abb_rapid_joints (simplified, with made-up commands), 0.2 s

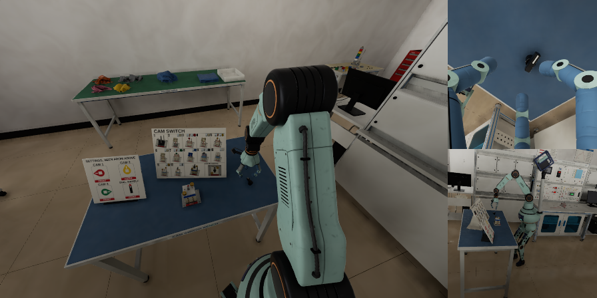R joints 29 27 112 7 35 56, 389 -222 119, 1 1 -100, -1 -100 -1, 54, tips 0 -42 147, 27 16 147, -27 16 147. Torso joints 290. Base. Camera 40 164 748, 61 -41 -68, -56 -83 0
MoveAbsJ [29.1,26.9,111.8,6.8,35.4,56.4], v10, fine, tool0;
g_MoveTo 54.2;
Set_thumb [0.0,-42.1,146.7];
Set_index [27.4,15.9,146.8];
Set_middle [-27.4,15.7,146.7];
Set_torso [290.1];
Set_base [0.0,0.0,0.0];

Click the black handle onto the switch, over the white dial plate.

MoveAbsJ [32.0,32.0,110.6,7.2,31.6,52.8], v300, fine, tool0;
g_MoveTo 36.6;
Set_thumb [0.0,-30.2,146.7];
Set_index [20.5,12.1,146.8];
Set_middle [-20.5,11.9,146.7];
Set_base [0.1,0.0,0.0];
